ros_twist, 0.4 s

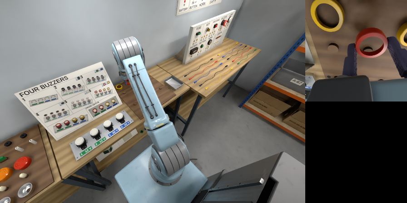R 652 -157 856, 8 3 -100, 33 -94 0, 48. Base. Camera -1 135 1466, 49 -41 -77, -65 -76 0

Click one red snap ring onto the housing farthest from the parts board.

twist: {linear: {x: -0.213, y: 0.155, z: 0.029}, angular: {x: 0.00, y: 0.01, z: -0.15}}
gripper: {position: 0.036}
cmd_vel: {linear: {x: 0.000, y: 0.000}, angular: {z: 0.000}}
